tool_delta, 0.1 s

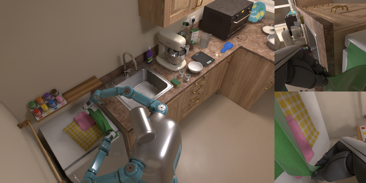R -546 1424 1073, -31 87 39, -78 0 -63, 0, tips 13 39 126, 19 51 126, 5 49 125. L -333 1423 807, -53 54 65, -78 1 -63, 0, tips 15 -45 125, 25 -51 126, 4 -51 125. Base. Camera 2399, -5 75 66, 100 6 0

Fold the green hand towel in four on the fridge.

R500501501500500501500t504526490i500485494m500494497 L501501500500500500500t502480491i495515493m501507496 B500500500
